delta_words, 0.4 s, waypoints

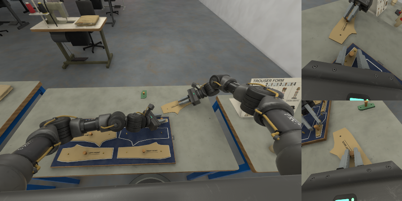R 205 633 493, -81 59 -4, -5 0 100, 15. L 66 612 355, 70 56 45, 54 0 -84, 31. Base. Camera 659, 0 78 63, 100 0 0

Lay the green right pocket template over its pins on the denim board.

R right 0 close 14 L left 24 up 33 away 44 ccw 7 B500500500
